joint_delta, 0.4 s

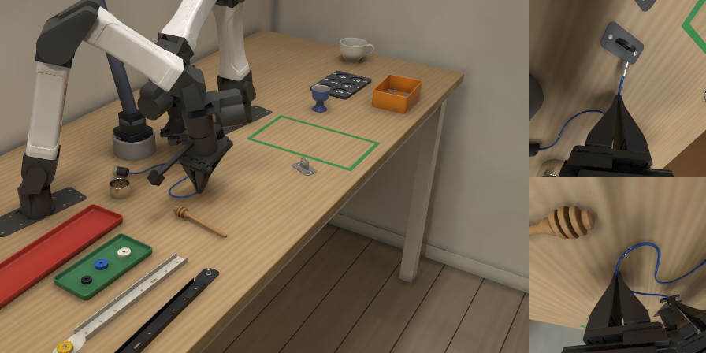R joints 50 15 111 44 72 -45, 256 -31 16, -13 32 -94, -99 -13 9, 2. L joints 76 10 117 61 100 15, 132 86 32, 14 16 -98, 87 46 20, 2. Camera 1148 -850 756, -56 65 -51, 75 66 2

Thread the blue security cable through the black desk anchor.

R517510484532469450498 L554477523498507477498
